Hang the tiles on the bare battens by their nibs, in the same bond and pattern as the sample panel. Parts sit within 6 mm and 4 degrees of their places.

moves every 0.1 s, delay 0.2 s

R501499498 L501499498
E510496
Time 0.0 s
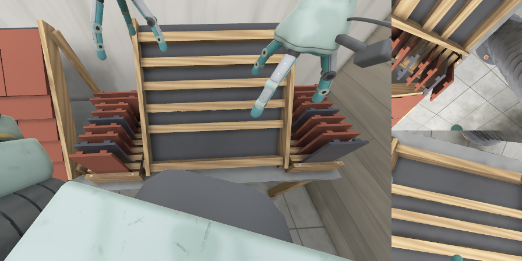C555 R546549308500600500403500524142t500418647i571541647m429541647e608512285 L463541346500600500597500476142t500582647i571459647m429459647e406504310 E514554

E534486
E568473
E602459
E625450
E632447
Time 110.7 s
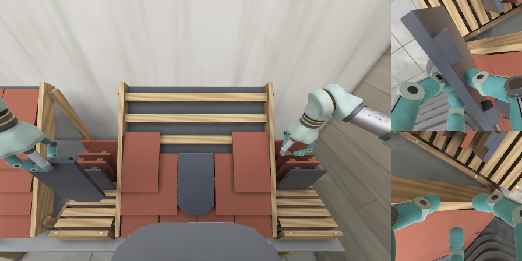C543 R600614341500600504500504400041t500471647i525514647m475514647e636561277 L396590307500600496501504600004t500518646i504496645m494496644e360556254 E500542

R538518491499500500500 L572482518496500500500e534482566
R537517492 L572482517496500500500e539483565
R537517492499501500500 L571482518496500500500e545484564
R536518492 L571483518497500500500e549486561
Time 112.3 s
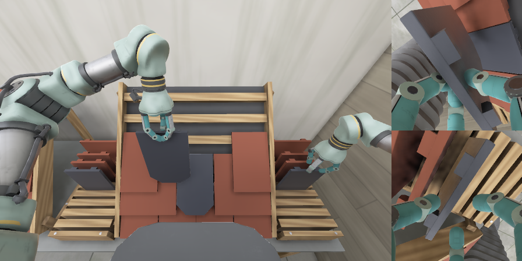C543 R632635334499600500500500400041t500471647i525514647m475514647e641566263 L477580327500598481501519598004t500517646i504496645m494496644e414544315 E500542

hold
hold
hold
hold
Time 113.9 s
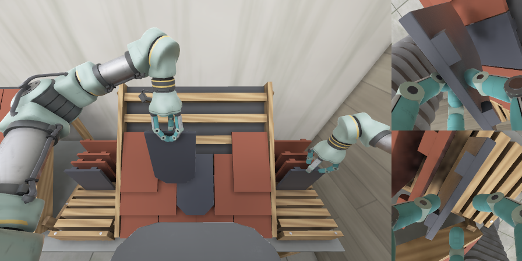C543 R632635334500600500500500400041t500471647i525514647m475514647e641566264 L482581327500598479500521598004t500517645i504496645m494495644e418544316 E500542

R500508499t500507498i492495497m508495497 L499514500
R499512499t500501500i499499500m501499500 L499517504
R499515499 L499518510501500499500
R499516498 L498516519502500499500
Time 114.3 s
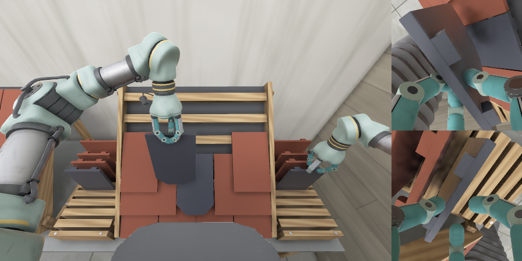C543 R632637334500600500500500400025t500479646i518510645m482510645e641567264 L482585327501598479500521598004t500517645i504496645m494495644e418548317 E500542

R499516498 L498514526504500499500
R499515498 L498512532505500499500e508506503
R499513499 L498512535506500500500
R499510499 L498514537507500500500t500473484
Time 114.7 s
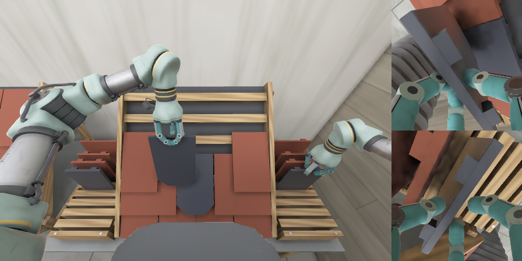C543 R632643334500600500500500400029t500477647i520511646m480511647e640569265 L482591333502598481500519598004t500518646i504496645m494496644e418551317 E500542

R499506499 L498516537507500500500
L497518536507500500500
L497520533507500500500t500470482
L497520531507500500500
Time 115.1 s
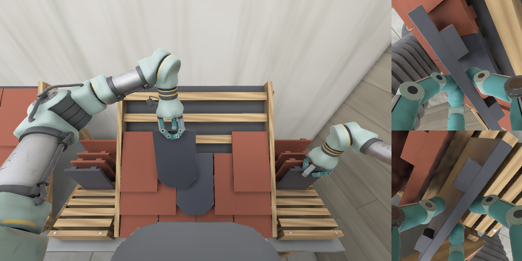C543 R632645334500600500500500400029t500477647i520511646m480511647e640570265 L482595345502599486500514599006t500520648i504496645m494496643e421552318 E500542

L497519528508500500500
L497518525509500500500t500468480i472518473
L498518522510500500500m527516477
L498516518511500500500t500467480
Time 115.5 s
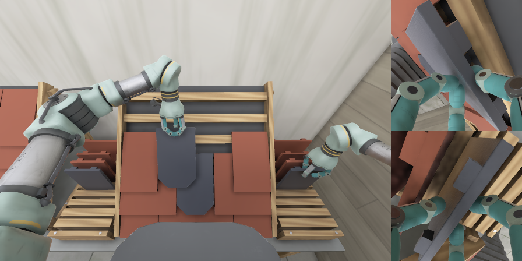C543 R632646334500600500500500400029t500477647i520511646m480511647e640570265 L481602355502599490500510599008t500522649i503495644m494496643e424555319 E500542

L499514515512500500500
L498511512513500500500
L498509509513500500500
L498506506513500500500
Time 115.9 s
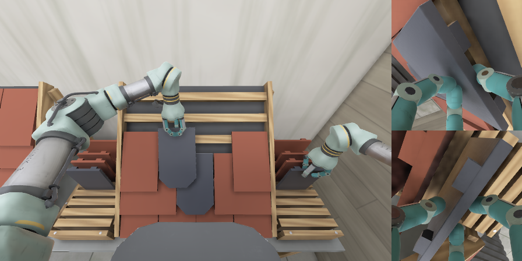C543 R632646334500600500500500400029t500477647i520511646m480511647e640570265 L481607360502600495500505600013t500526649i503492645m495493643e425558320 E500542

L499505504512500500500
L499504503511500500500
L499503502511500500500
L498503502
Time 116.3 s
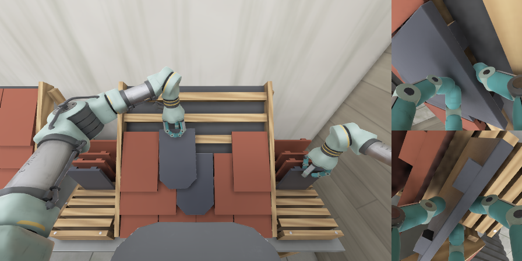C543 R632646334500600500500500400029t500477647i520511646m480511647e640570266 L481610362502600501501499600016t500528650i503490645m494492643e424560319 E500542

hold
hold
Lt500461478
Lm528521476
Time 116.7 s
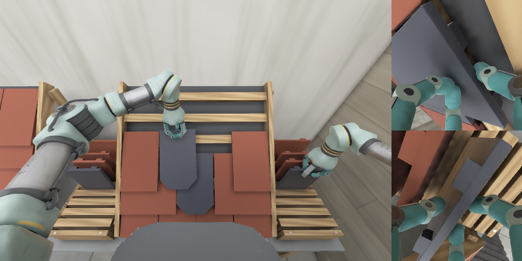C543 R632646335500600500500500400029t500477647i520511646m480511647e640571266 L481611363502600505501495600017t500529650i503490645m494491643e423562319 E500542

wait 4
R499499500
hold
hold
hold
Rt500504500i497498500m504498500 L498501503504500500500t500463480i472523473m528520476
Rt500505500i496498500 Lt500470486i481518483m519515486
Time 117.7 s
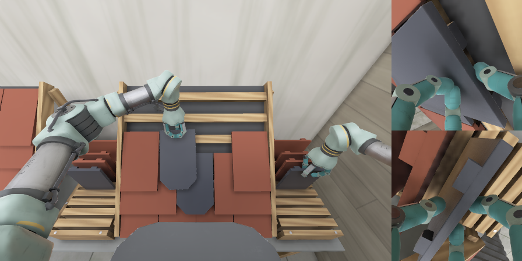C543 R632646335500600500500500400029t500477647i520511646m480511647e640571266 L481611363502600505501495600017t500529650i503489645m494491643e422562319 E500542

Rt500505500i496498500m505498500 Lt500486492i502506496m499503498
Rt500505500i496498500m505498500 Lt500498496i518497502m484494503
Rt500499500i496498500m505497500 Lt500500497i519496503m482493504
Rt500499500i496497500m505497500 Lt500503498i520496503m481494504
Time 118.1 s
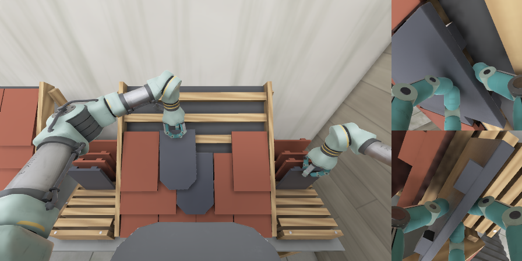C543 R632646335500600500500500400019t500483647i516509647m485509647e640571267 L481611363502600507501493600021t500526648i507487644m492488643e422562320 E500542

Ri495497500m500499500 Li516497502m488499502
Ri495497500 Lt500505499i508500500m496501500
Ri495497499m498501499 Lt500507500i500502500m501502500
Ri494496499 Lt500508501i497502500
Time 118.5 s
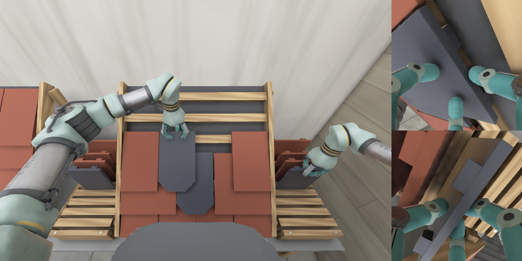C543 R632646335500600500500500400015t500481647i512507647m488508647e640571267 L481611364502600510501490600041t500524645i527484647m474485647e422562319 E500542

R498499500t500502499i498498499m502499499 Lt500509502i497501500
Rt500513494i486491491m515491492 Lt500509502
Rt500523488i475485480m526485482 Lt500510503
Rt500529482i470480471m530482475
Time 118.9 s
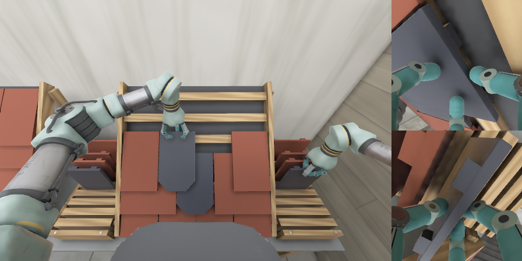C543 R632646335500600500500500400010t500482647i507506647m490506645e639571267 L481611364502599510501490599039t500525645i525486647m475486647e421562319 E500542

Ri473480473m525483478 Lt500510503
R499496500i473480474 L498498501t500510502
R499493500m524482479 L498495500
R499489500i474479474 L498488498
R499483500 L496482495
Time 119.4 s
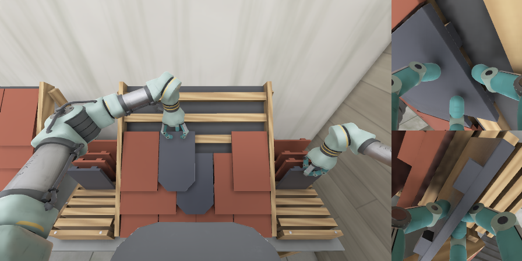C543 R632646335500600500500500400005t500484646i505505645m494506644e639571267 L481611363502599510501490599040t500528646i525486647m475486647e421562319 E500542

R499475500 L491477491
R498468499 L484475486t500504501
R498458497i474478474m523481478 L475478482t500497500
R498451497i475478475m526483476 L467482481499500500500t500494499
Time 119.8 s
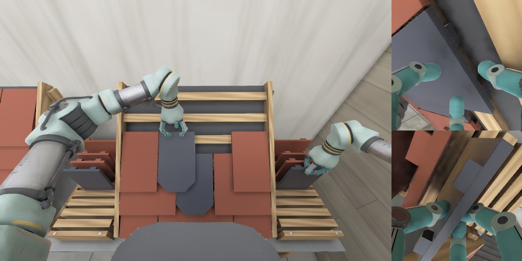C543 R632643334500600499500499400005t500484646i505505645m494506644e639569265 L479606362502600509501490600046t500536648i525486647m475486647e420559317 E500542

R498445498 L458490482t500494499e470499488
R498442499 L452497483t500496499
R498438499 L447503484498500500500
R498435498t500527483i471481472 L445507484
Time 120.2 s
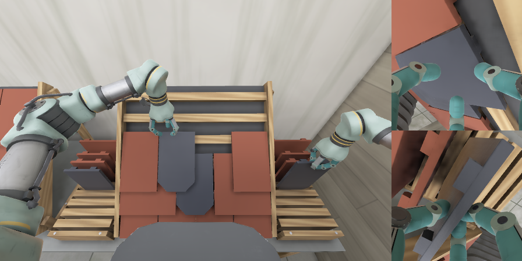C543 R632628334500600500500500400004t500484646i505505645m495505644e641564264 L468601356502600509501491600042t500530647i525486647m475486647e408557313 E500542

R497433495 L444508484
R494431491499500500500 L444507483499500501500
R490431486 L443507483
R485432481 L443507483498500501500
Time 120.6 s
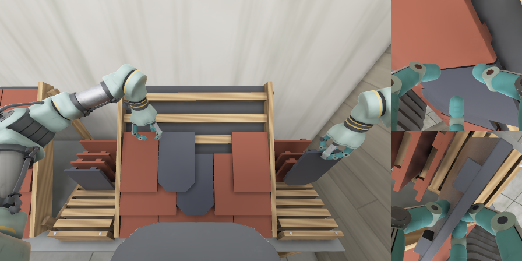C543 R632611334500600500500500400004t500484646i505505645m495506644e642559263 L454604352502600507501493600041t500529647i525486647m475486647e398558307 E500542

R478436477498500500500 L443508484
R471441475 L443508484
R462449475497500500500 L443508484499500500500
R455458476496500500500e496478505 L443508484499500500500
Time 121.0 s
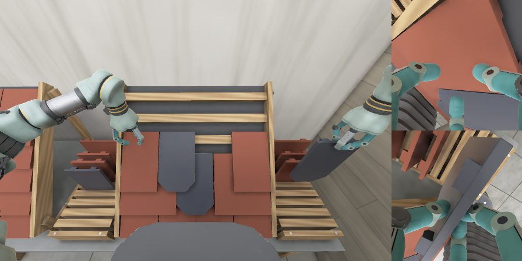C543 R627590328500600498500498400004t500484646i505505645m495506644e642550262 L434606347501600506501494600041t500529647i525486647m475486647e383559295 E500542

R447467479496500500500e493478512 L444510485
R441474483496500500500e490478518 L445512486499500500500
R434480490496500500500e485483529 L446516487499500500500
R429486496496500500500e480489539 L446518487
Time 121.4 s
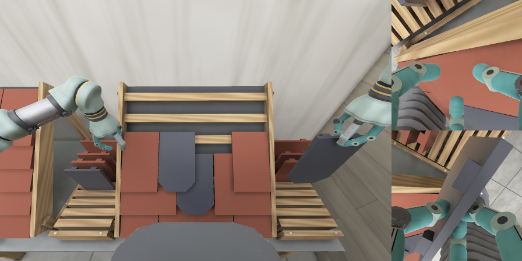C543 R612580321500600495500495400004t500484646i505505645m495506644e641544264 L418610343501600505501495600041t500529647i525486647m475486647e374560285 E500542

R426490502496500500500e474493548 L447521488499500501500
R423493505496500500500e469496553 L447523488
R422495507496500501500e463497556 L448524489499500501500
R422496507496500501500 L449525489499500500500
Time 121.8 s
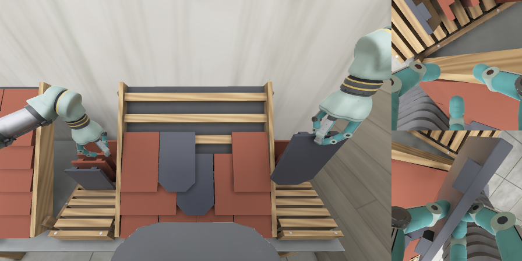C543 R594577321501600491500491400004t500484646i505505645m495506644e637542273 L404615340501600504501496600041t500529647i525486647m475486647e369561277 E500542

R422497506496500501500 L450525489499500500500
R422498506496500500500e450498553 L451526488
R422499506496500500500e446499551 L455525489499500501500
R423500506496500500500e443502548 L460525490
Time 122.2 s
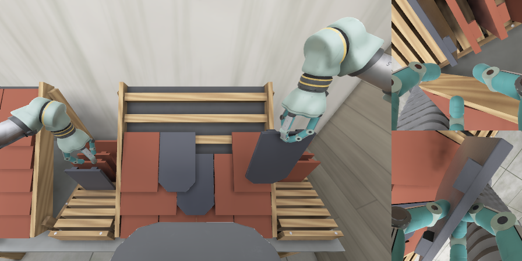C543 R570577323500599487500487401004t500484646i505505645m495506644e625541289 L388624337501600502501498600041t500529647i525486647m475486647e366563269 E500542

R426501505497500501500e441504544 L468522492499500500500
R430502504497500501500e443506538 L475519494
R438502503497500501500e445505532 L484514496
R446501503e452504525 L492509497
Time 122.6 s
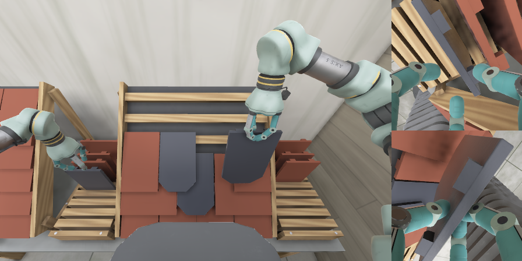C543 R544579326500598483500483402004t500484646i505505645m495506644e604542308 L375633334501600501501499600041t500529647i525486647m476486647e364565264 E500542

R456500502498501500500e459503519 L497505498500500501500
R465500501498501500500e467502514 L500501498
R476499500e474500510
R484498500e483499506
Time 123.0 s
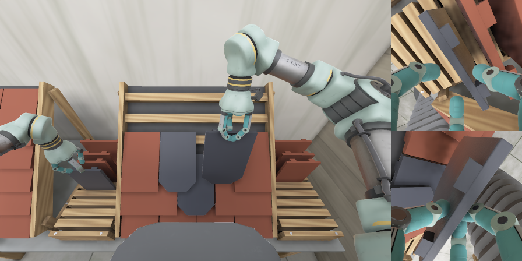C543 R529580327500598480500480402004t500484646i505505645m495506644e594543314 L373635334501600501501499600041t500529647i525486647m476486647e364565263 E500542

hold
hold
hold
hold
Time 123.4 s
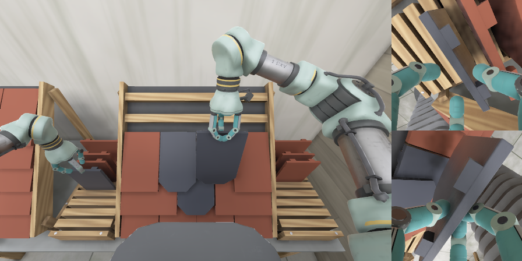C543 R524581327500598479499479402004t500484646i505505645m495506644e587544316 L373635334500600500501500600041t500529647i525486647m476486647e364566264 E500542

hold
hold
R501496497 L502498499
R502496497 L503498499
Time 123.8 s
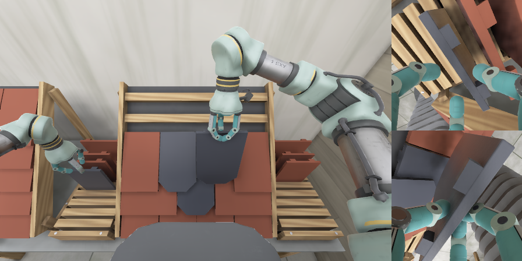C543 R524581327500598479499479402004t500484646i505505645m495506644e587544316 L373635334500600501501499600041t500529647i525486647m476486647e364566264 E500542

R503496497
hold
hold
hold
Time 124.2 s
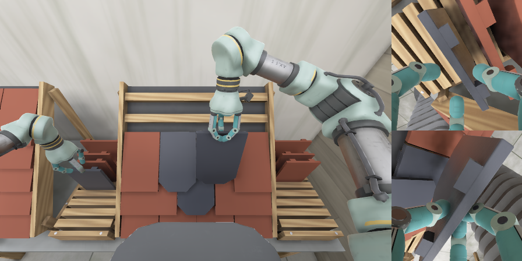C543 R524581327500598479499479402004t500484646i505505645m495506644e587544316 L373635334500600501501499600041t500529647i525486647m476486647e364566264 E500542

hold
R501498498 L501499498t500499500i498501500m502501500
R501501498499500501500 L500501498t500495500i495503500m505503500
R501508498 L500505498
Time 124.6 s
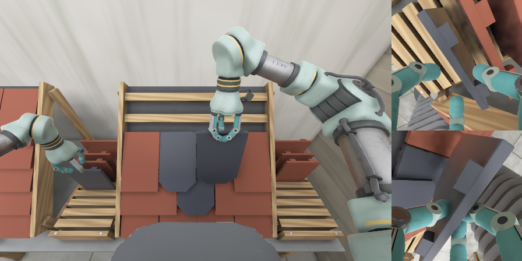C543 R524581327500598479499479402004t500484646i505505645m495506644e587544316 L373635334500600501501499600041t500529647i525486647m476486647e364566264 E500542

R501514500 L500508498t500498500i499501500m501501500
R502518505500500501500 L501512499t500495498i493504497m508504497
R502518511501500501500 L501515499t500498500i499501500m501500500
R502515519502500501500 L501517499t500496499i495503498m505503498
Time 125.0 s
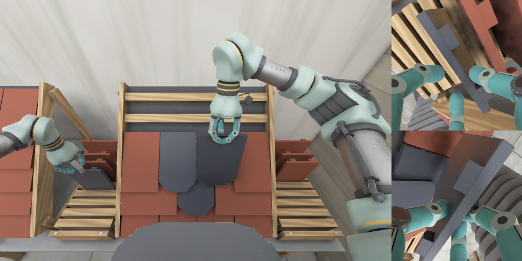C543 R524585328499598479500479402004t500484646i505505645m495506644e588548316 L373638334500600501501499600030t500524646i520489646m481489646e365566264 E500542

R501513527504500501500 L501516498t500501501i502499501m497498501
R501511532505500500500 L502515498
R501512535506500500500 L501512498m497498501
R501514536507500500500 L501509499
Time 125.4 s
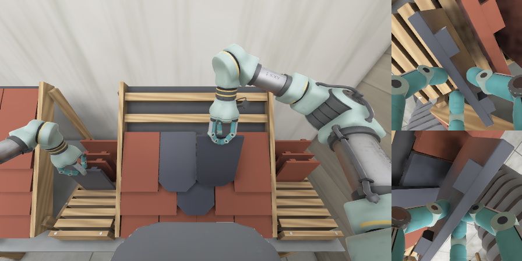C543 R524591335498598481500481402004t500484646i505505645m495506644e587550317 L373643334500600500501500600027t500522646i519490646m482489646e365569265 E500542

R501516537507500500500 L501506499
R502518536507500500500 L501503499
R502519534507500500500
R502520531508500500500t500531481
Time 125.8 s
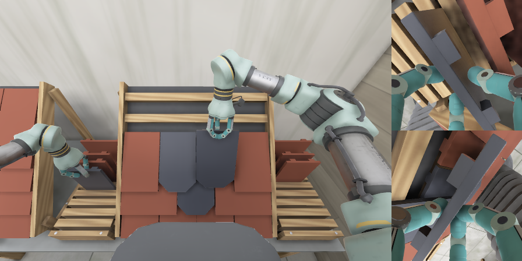C543 R524595345499599486500486401005t500481647i505505645m495505643e585551318 L373646334500600500501500600029t500523646i520489646m481489646e366570265 E500542

R501520528508500500500i472482474m525484478
R501519524508500500500
R501518521509500500500
R501516518511500500500
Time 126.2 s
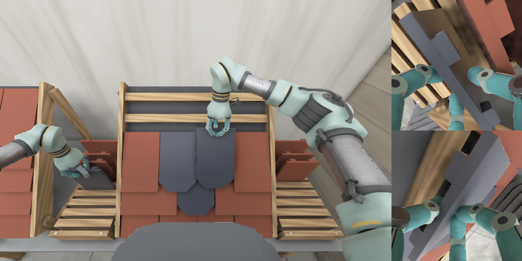C543 R524602355499600490500490400007t500479648i504506644m495505642e582553319 L373647334500600501501499600029t500523646i520489646m481489646e366570265 E500542

R501514515512500500500
R502511512512500500500t500535479
R502508509512500500500
R502507506512500500500e506514498
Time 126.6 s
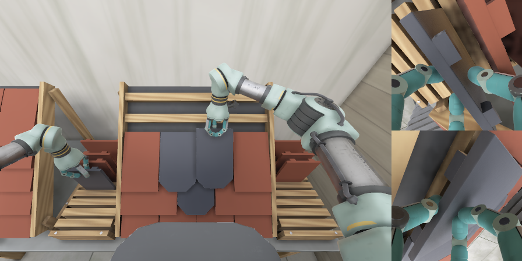C543 R524608361499600496500496400013t500475650i504509644m495508643e580557320 L373647334500600501501499600029t500523646i520489646m481489646e366570266 E500542

R501505504512500500500
R501505503511500500500
R501503502511500500500
R502502501
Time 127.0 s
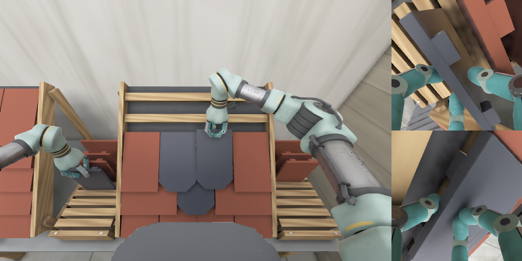C543 R524610362499600501500501400015t500474650i503510644m495509643e581560319 L373647335500600501501499600029t500523646i520489646m481489646e366570266 E500542

hold
R502500502
hold
hold
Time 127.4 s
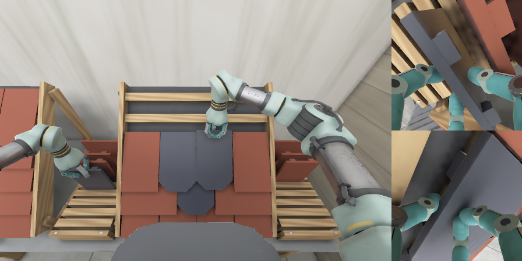C543 R524612363499600504500504400016t500473650i503511644m494509643e582561319 L373647335500600501501499600029t500523646i520489646m481489646e366570266 E500542

R501500502505500500500t500536480i475481478m523482481 Lt500495500i496502500m504502500
Rt500522489i491490491m508491493
Rt500505495i511502501m490502502 Lt500495500i496502500m504503500
Rt500498496i519506502m483506504 Lt500495500i496502500m504503500
Ri521506503m479504505 Lt500501500i496502500m504503500
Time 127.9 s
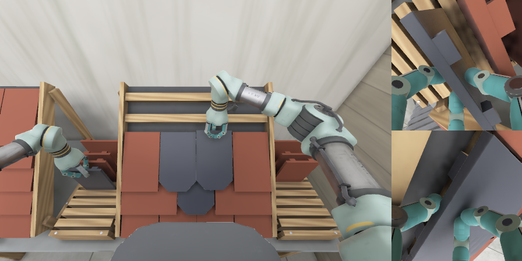C543 R524612363499600506500506400019t500475649i505513644m493511642e582562319 L373647335500600501501499600021t500518647i516491646m484491647e366570266 E500542

Rt500494499i518501502m482505503 Li496503500m501500500
Rt500493501i507498501m494501501 Li495503500
Rt500492501i501497500m500499500 Li495503500m499499500
Rt500491502i498499500 Li495503500
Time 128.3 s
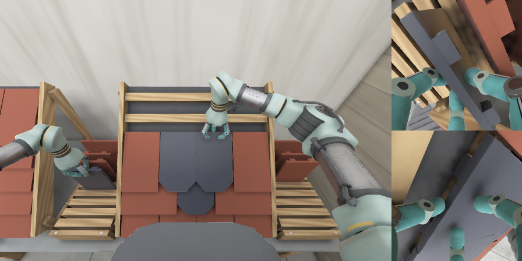C543 R524612364499600509500509400041t500476645i527515647m473516647e583562319 L373647335500600501501499600017t500519647i512492647m486492647e366570266 E500542

Rt500491502m502499500 Li494504499
Rt500491502 Li494504499
Rt500491502 Lt500494498i492505496m507504497
Rt500491502 Lt500483492i481512485m520512488
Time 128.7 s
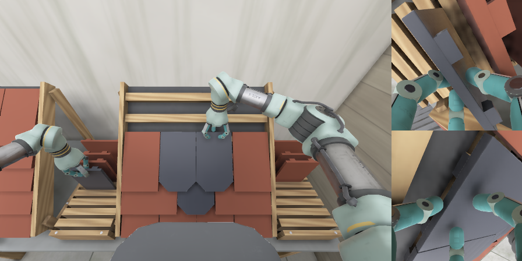C543 R524612364499600510500510400039t500474645i525514647m475514647e583562319 L373647335500600501501499600015t500520647i508494648m485491647e366570267 E500542

Rt500490502 Lt500474485i471518473m529517477
R502499501 L502497500t500473483i471520471m526516477
R502496500 L502495500t500473483m526516477
R503491498 L502491500t500473484
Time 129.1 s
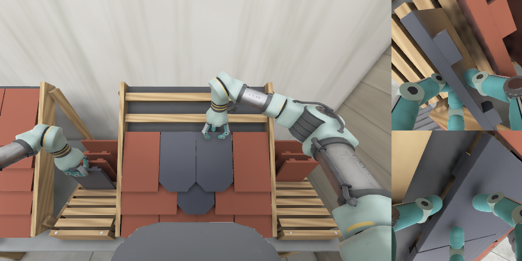C543 R524612363499600510500510400040t500473646i525514647m475514647e583562319 L373647335500600501501499600005t500517646i503495645m493495643e366570267 E500542

R504484495t500491502 L501486500
R507478491 L501479499
R512473485 L501472498
R520473478t500502500 L502465497
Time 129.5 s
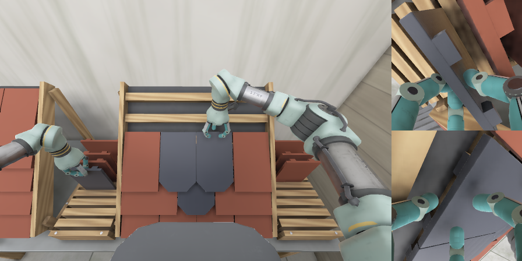C543 R525608362499600510500510400045t500465648i525514647m475514647e585560318 L374645334500600500501500600005t500516646i503495645m493495643e366569265 E500542

R528474473498500501500t500507499 L502456497
R536480470t500507499 L502450498
R544486469 L502445499
R549492468498500500500t500502499 L502442499500499500500
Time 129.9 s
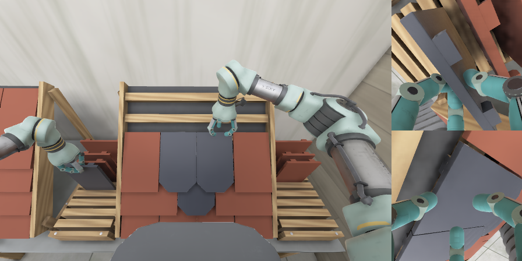C543 R530601357499600509500509400043t500468648i525514647m475514647e590556316 L374637334500600500501500600005t500516646i503495645m493494643e365567264 E500542

R552495467 L501439499
R552496466 L501435499
R553497466 L501432498
R553497466499500499500e542503468 L502428498e501484507
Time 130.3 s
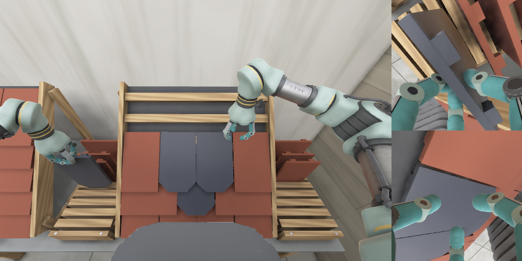C543 R546598346498600507500507400041t500472646i525514647m475514647e608554307 L373618334500600500500500600005t500516646i503495645m493495643e364560263 E500542

R553497466498500499500 L502425498e506474511
R553497466 L506425499
R553497467 L510427499
R553497467498500500500 L518431499499500500500
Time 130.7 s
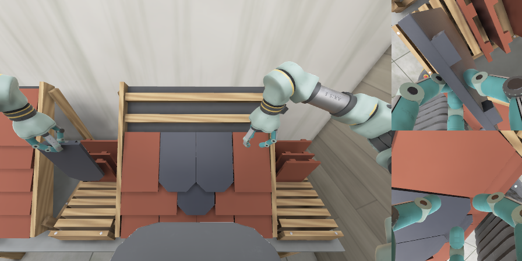C543 R560598338499600506500506400041t500472646i525514647m475514647e618555299 L373600334500600501500499600005t500516646i503495645m493495643e364556264 E500542

R553497467 L526436499e512462516
R553497467 L534442499498500500500e514461515
R553497467499500500500 L543448499e516459516
R553497466 L551455498498500500500e518464519
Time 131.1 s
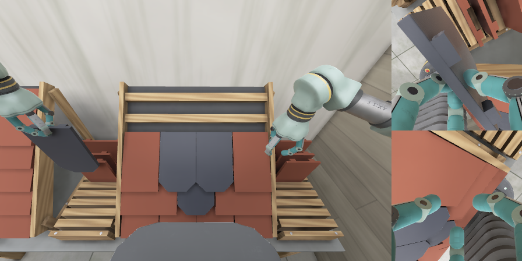C543 R576597328499600504500504400041t500472646i525514647m475514647e631555286 L378580334501600500500500600005t500516646i503495645m493495643e366545268 E500542

R553497466498500500500 L560461498498500500500e520467521
R553497467 L566466498497500500500e523471525
R553497467 L570471499497500500500t500474484e526473528
R553497467 L572475501496500500500
